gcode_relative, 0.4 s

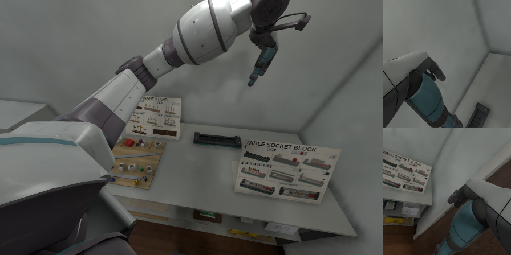R 151 -499 588, 0 0 -100, 100 0 0, 119, tips 21 -14 152, 30 130 154, 6 130 154. L 707 116 517, 1 2 -100, -99 10 0, 68, tips 22 2 153, 22 -117 155, 8 -54 93. Base. Head 34 44. Camera 124 46 731, 59 40 -70, 56 -83 0

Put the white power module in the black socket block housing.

T2 G91 G1 X-47.3 Y84.4 Z-49.5 A1.0 B-0.1 C-10.0 S43.4
T2 M100 (thumb) 0.1 -13.2 -0.4
T2 M100 (index) 0.1 13.8 -0.4
